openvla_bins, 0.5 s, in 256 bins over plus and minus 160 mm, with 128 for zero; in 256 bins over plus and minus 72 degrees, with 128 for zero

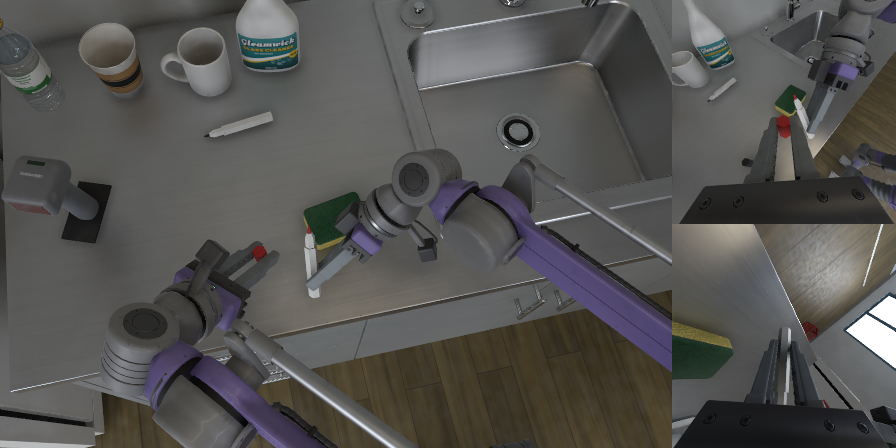R -28 77 903, -60 57 56, -25 54 -81, 17. L -97 41 808, 41 -35 84, 86 46 -23, 16. Camera 945, 2 -36 -93

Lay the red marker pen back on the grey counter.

126 123 123 163 98 95 1 161 114 110 127 131 135 0
